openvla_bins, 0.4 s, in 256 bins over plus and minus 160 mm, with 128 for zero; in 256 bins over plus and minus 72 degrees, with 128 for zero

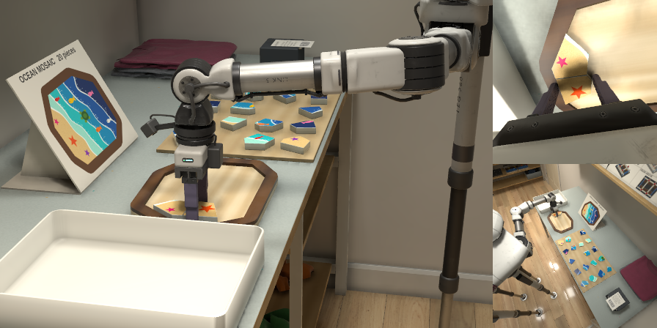R -85 72 1421, 0 93 37, 16 -37 92, 65. Base. Camera 626, -2 -93 -37

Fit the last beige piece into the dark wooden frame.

128 110 121 128 128 128 151 128 128 128
